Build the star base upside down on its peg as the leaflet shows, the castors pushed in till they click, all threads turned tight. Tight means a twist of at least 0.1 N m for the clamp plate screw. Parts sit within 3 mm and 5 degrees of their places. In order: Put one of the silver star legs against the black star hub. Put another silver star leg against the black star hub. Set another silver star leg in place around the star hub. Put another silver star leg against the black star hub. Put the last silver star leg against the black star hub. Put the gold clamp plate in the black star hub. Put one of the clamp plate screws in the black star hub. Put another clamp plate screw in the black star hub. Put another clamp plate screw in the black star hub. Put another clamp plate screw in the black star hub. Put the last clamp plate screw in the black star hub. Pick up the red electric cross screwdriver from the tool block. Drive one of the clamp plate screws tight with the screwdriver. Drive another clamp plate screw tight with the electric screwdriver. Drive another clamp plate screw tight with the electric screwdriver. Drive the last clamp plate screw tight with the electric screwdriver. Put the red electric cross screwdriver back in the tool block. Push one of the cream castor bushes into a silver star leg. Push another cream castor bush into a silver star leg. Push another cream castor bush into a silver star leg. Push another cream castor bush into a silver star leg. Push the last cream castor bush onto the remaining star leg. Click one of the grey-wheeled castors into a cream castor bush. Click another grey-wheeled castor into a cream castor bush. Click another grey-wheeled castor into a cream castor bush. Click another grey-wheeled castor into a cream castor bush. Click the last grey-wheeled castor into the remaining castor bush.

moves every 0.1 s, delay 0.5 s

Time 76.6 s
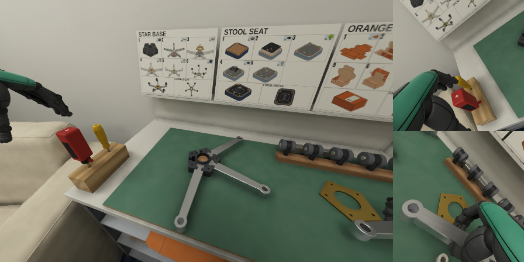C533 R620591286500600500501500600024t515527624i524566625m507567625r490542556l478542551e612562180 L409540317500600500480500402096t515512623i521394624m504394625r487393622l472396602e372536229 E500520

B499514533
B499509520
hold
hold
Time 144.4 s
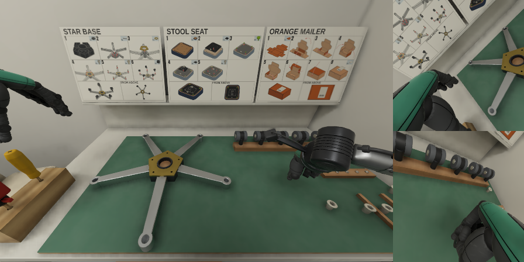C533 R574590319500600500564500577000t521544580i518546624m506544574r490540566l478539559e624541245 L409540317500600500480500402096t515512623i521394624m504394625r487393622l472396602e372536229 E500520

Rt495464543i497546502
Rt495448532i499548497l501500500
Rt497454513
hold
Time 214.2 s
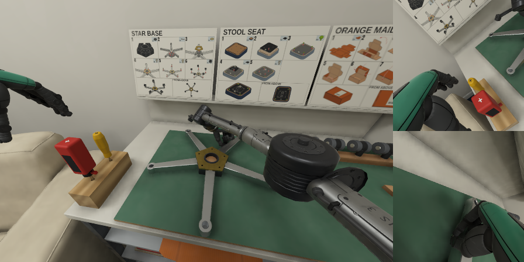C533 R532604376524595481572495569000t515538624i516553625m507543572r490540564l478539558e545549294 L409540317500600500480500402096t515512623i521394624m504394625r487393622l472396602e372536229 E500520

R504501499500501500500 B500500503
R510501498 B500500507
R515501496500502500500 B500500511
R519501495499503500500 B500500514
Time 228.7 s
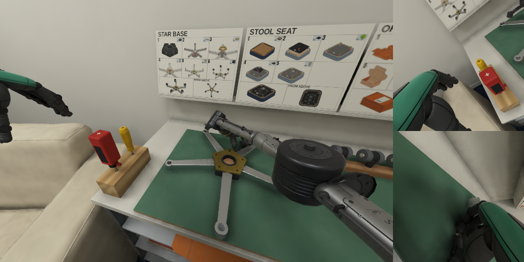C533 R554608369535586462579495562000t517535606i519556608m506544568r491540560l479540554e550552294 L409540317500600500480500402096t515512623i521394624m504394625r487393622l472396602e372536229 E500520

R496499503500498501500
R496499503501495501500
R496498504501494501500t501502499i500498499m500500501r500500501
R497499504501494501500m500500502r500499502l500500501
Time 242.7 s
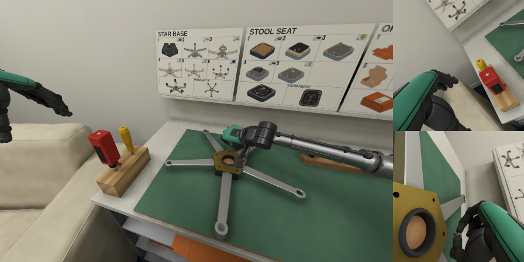C533 R537594365525583549424486563000t518535606i519556608m507544568r490541560l479540554e608548272 L409540317500600500480500402096t515512623i521394624m504394625r487393622l472396602e372536229 E500520

hold
R499501500
R499502501
R499502501
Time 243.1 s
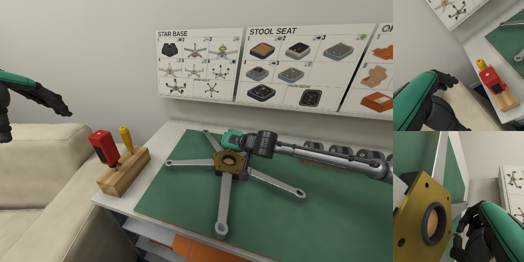C533 R536596362530574560415492552000t518535606i519556608m507544568r490541560l479540554e609547270 L409540317500600500480500402096t515512623i521394624m504394625r487393622l472396602e372536229 E500520

R498502501
hold
hold
hold
hold
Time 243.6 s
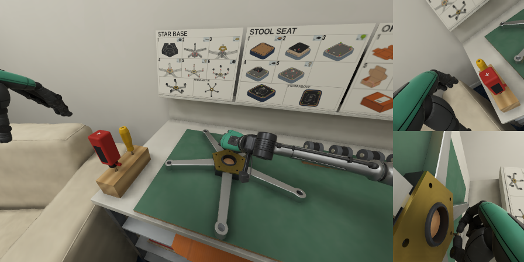C533 R536596362529574561414492551000t518535606i519556608m507544568r490541560l479540554e609548270 L409540317500600500480500402096t515512623i521394624m504394625r487393622l472396602e372536229 E500520

hold
R501500499
hold
R500501499
hold
R500502500
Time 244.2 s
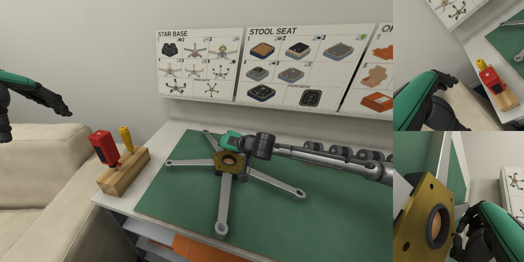C533 R535597362529574561414492551000t518535606i519556608m507544568r490541560l479540554e609548271 L409540317500600500480500402096t515512623i521394624m504394625r487393622l472396602e372536229 E500520

hold
hold
hold
R500500500
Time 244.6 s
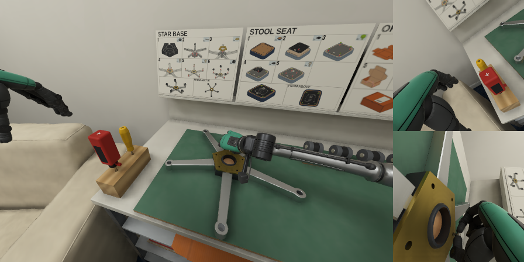C533 R535597362529574561414492551000t518535606i519556608m507544568r490541560l479540554e609548271 L409540317500600500480500402096t515512623i521394624m504394625r487393622l472396602e372536229 E500520

R500502500
hold
R500502499
hold
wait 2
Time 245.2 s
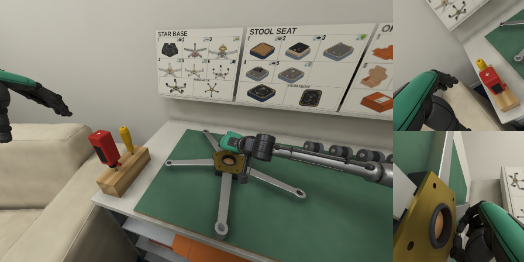C533 R535598362529574561414492551000t518535606i519556608m507544568r490541560l479540554e609549271 L409540317500600500480500402096t515512623i521394624m504394625r487393622l472396602e372536229 E500520

Rt501501500i500499500
Rt500500501i500500501
Rt500499500i500501500
Rt500498500i500502500
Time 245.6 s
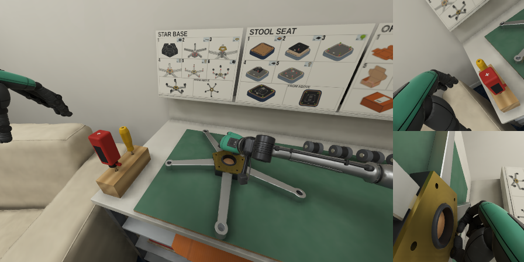C533 R535599362529574561414492551000t517535606i519556607m507544568r490541560l479540554e609549271 L409540317500600500480500402096t515512623i521394624m504394625r487393622l472396602e372536229 E500520

Rt500497500i500503500
Rt500496500i499504500
Rt501493500i499509500m500500503r500500502l500500502
Rt501493501i498510500m500499504r500498503
Rt501494501i499506500m500500505r500498503
Ri499501501r500499503l500500502
Rt502497501m500500503
Rt502498502r500500502l500500502
Ri500499500r500500502
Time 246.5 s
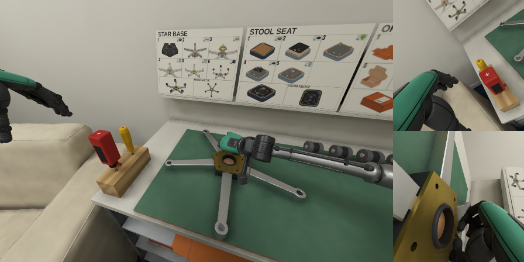C533 R535599362529574561414492551007t516530605i519561607m507544568r490541560l479540555e609549271 L409540317500600500480500402096t515512623i521394624m504394625r487393622l472396602e372536229 E500520

Rt502499502
R501499500l501499501
R501495500
R500489500t502500501
R500481501t500502500
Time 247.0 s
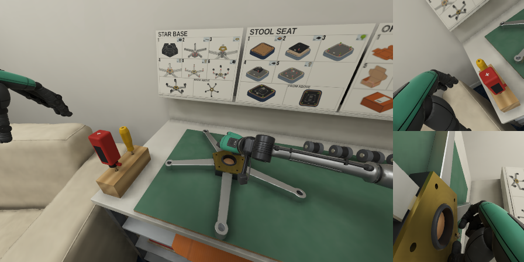C533 R535599362529574561414492551014t516526606i517566608m507543574r490540565l478540558e609549271 L409540317500600500480500402096t515512623i521394624m504394625r487393622l472396602e372536229 E500520

R500483500t499503499
R500491500t499503499
hold
R500499500
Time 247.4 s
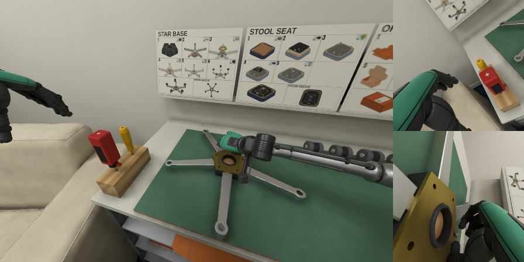C533 R535597362529574560414492551014t518525607i517565608m507543574r490540566l479539559e609549270 L409540317500600500480500402096t515512623i521394624m504394625r487393622l472396602e372536229 E500520

hold
B500498496
B499494483
B497488465
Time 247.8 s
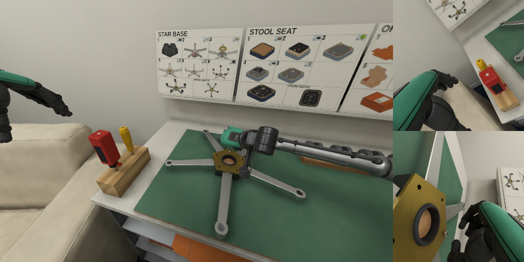C533 R535592362529574561414492551011t518528607i517565608m507543574r490540566l479539559e609547270 L409540317500600500480500402096t515512623i521394624m504394625r487393622l472396602e372536229 E500520

R503500500500500500500 B495483450
B494479441
B494478439
B495480444
B496485455
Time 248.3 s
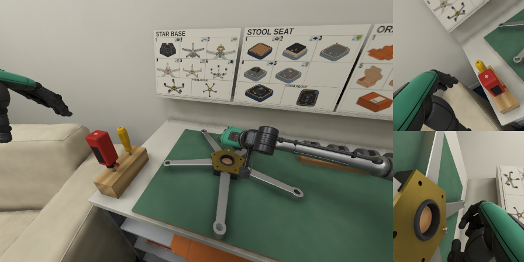C533 R535592362530574561414492551011t518529607i517565608m507543574r490540566l479539559e610547270 L409540317501600500480500402096t515512623i521394624m504394625r487393622l472396602e373536229 E500520

B497490471
hold
hold
R498500500
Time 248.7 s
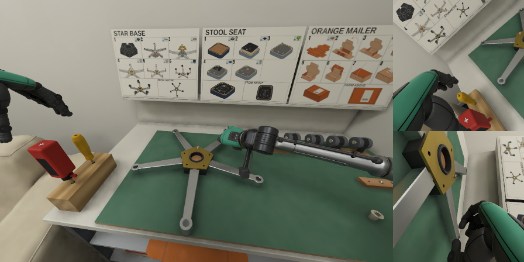C533 R535592362529574561414492551011t518529607i517565608m507543574r490540566l479539559e609546270 L409540317500600500480500402096t515512623i521394624m504394625r487393622l472396602e371536229 E500520

hold
hold
hold
hold
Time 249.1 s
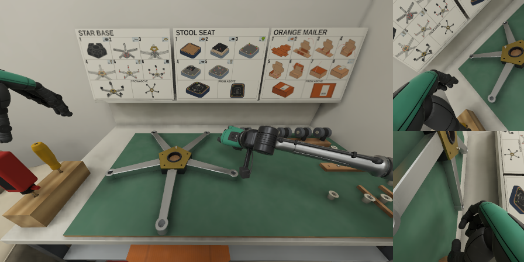C533 R535592362529574561414492551011t518529607i517565608m507543574r490540566l479539559e609546270 L409540317500600500480500402096t515512623i521394624m504394625r487393622l472396602e371536229 E500520

hold
R515500498498502502500
R532501495495504504500
R544501493493505505500
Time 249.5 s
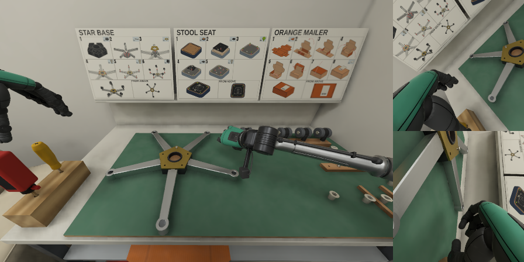C533 R535592362529574561414492551011t518529607i517565608m507543574r490540566l479539559e609547270 L409540317500600500480500402096t515512623i521394624m504394625r487393622l472396602e372536229 E500520

R549501492492506506500
R551501492491507506500
R551502493491507506500
R550502493491507506500
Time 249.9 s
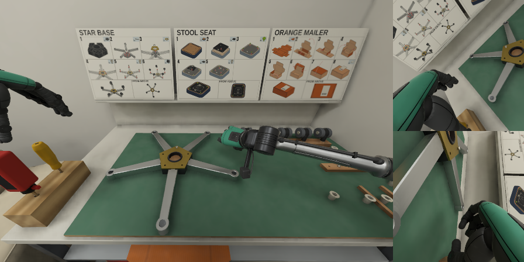C533 R538592362530575559415492552011t518529607i517565608m507543574r490540566l479539559e611546269 L409540317501600500480500402096t515512623i521394624m504394625r487393622l472396602e372536229 E500520

R551502493492507506500
R551501492492506506500
R551501492491506506500
R551502492491507506500
